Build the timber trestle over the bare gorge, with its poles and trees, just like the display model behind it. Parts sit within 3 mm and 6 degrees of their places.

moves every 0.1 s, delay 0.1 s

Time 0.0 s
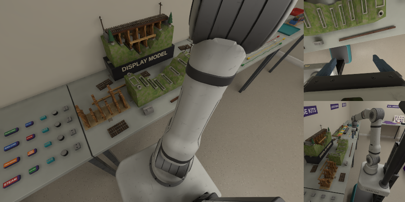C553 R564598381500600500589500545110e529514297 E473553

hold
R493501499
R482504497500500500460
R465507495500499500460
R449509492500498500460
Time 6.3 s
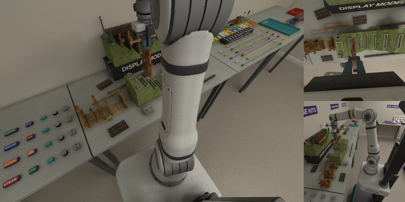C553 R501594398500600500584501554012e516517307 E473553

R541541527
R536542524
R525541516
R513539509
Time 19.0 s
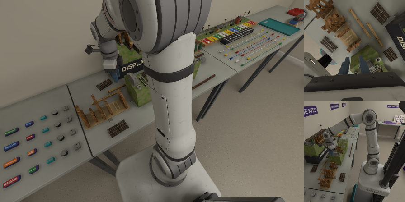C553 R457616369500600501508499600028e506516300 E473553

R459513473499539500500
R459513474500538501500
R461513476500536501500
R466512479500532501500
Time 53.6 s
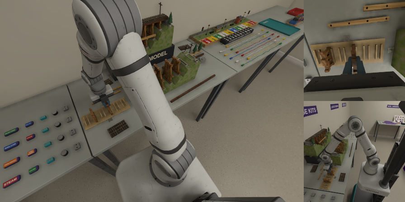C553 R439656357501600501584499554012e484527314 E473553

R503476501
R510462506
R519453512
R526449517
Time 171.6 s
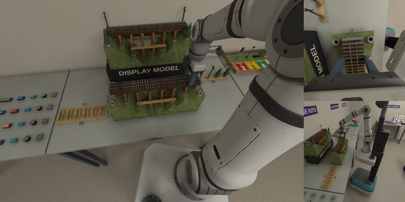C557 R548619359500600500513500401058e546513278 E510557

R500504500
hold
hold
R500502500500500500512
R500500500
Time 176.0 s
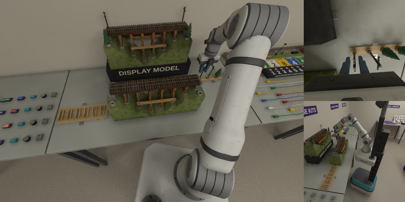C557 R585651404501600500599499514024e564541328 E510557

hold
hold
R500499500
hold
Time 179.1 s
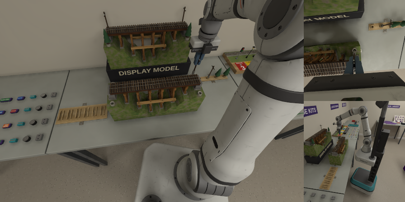C556 R558609375500600500599500513006e549516288 E510557

R501506501
R500506501
R500506500
R500505500
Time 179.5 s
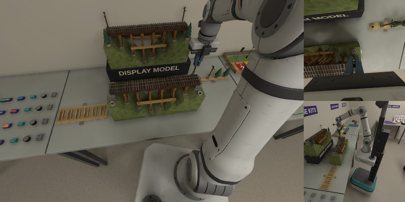C557 R558611376500600499599500513006e549516289 E510557

R500505500
R500506500
R500506500
R500506500
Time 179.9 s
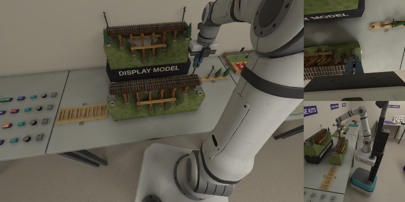C556 R558613376500600499599500513006e549517290 E510557

R500504500
hold
R500502500
hold
R500502500500499500513
hold
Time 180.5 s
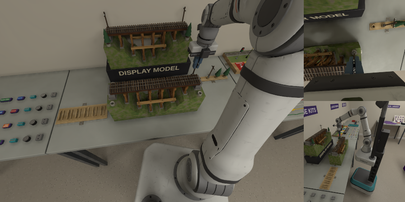C556 R558614376500600499599500513006e549517291 E510557

R500500500
hold
hold
R500499500
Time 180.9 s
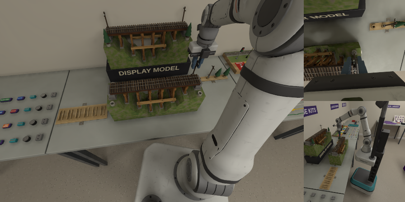C556 R558614376500600499599500514019e549517291 E510557

hold
hold
hold
hold
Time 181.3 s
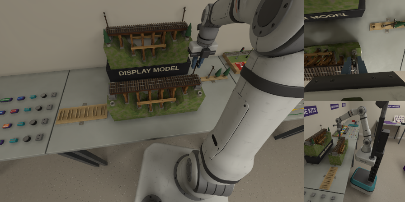C556 R558614376500600499599500514019e549517291 E510557

R500489500
R500477499
R500466499
R502463501500500500506
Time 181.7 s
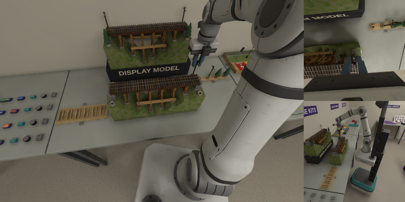C557 R558608376500600499599500514019e549516288 E510557

R512469509
R522479517
R530494523
R534507526
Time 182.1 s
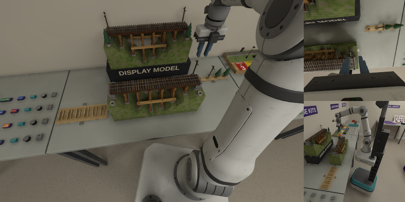C556 R563597379500600500599500514025e550516289 E510557

R537523528
R539535529
R539542529
R538544528
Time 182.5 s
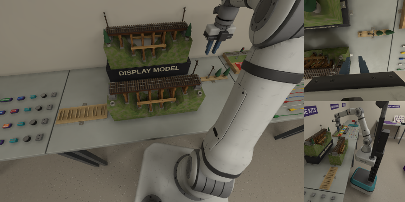C557 R578605390500600499599500514025e556522302 E510557

R537544528
R535544527
R530540523
R523534517
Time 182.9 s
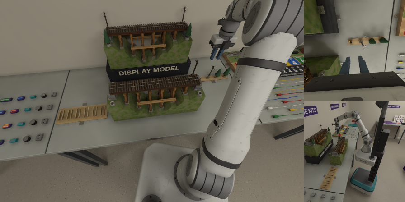C557 R595626402500600499599501514025e567536321 E510557

R515525510
R508517505
R503509503
R500503501501500500500
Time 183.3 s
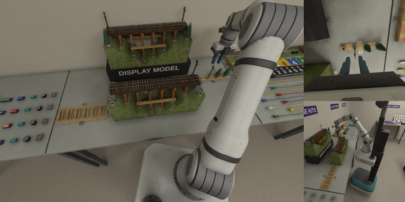C557 R600635406500600499599500514025e570540325 E510557

hold
hold
hold
hold
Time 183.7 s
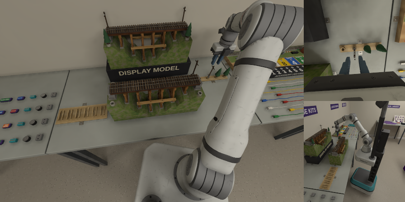C557 R600636407500600500599500514025e570541325 E510557

R500508499
R501518499500501499500
R501528500
R500531500
R500526500
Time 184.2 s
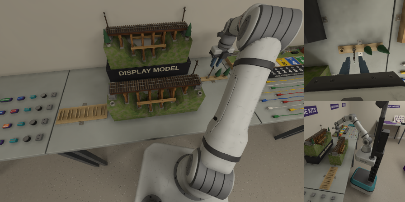C557 R600644406501600500599499513025e571544328 E510557

R500517500
R500509500
hold
hold
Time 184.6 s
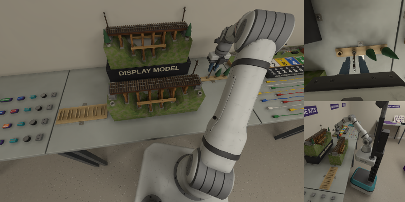C557 R600650406501600500599499513025e572546330 E510557

R500499499500500500476
hold
hold
hold
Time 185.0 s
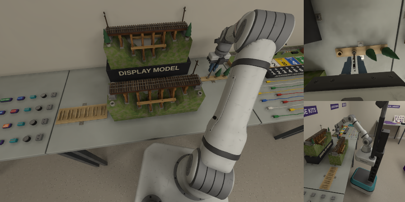C557 R600650406501600500599499513012e572545330 E510557

hold
hold
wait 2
R500489500
R498477499
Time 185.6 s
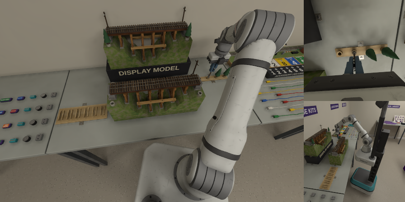C557 R600650406501600500599499513006e572545329 E510557

R489469496
R477468492
R460471488
R448474484
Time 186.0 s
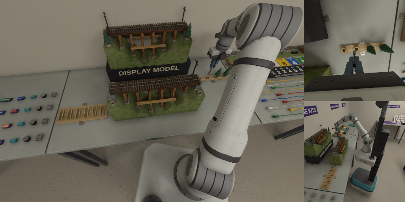C557 R594638404501600500599499513006e566537323 E510557

R441477482
R440479481
R440480481
R440480481
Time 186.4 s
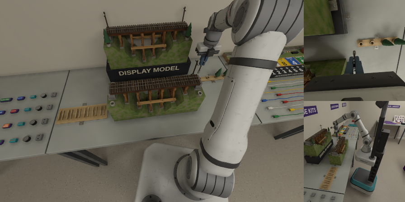C557 R570629397501600500599499513006e554528313 E510557

R440479481
R440480481
R441480481
R441480482
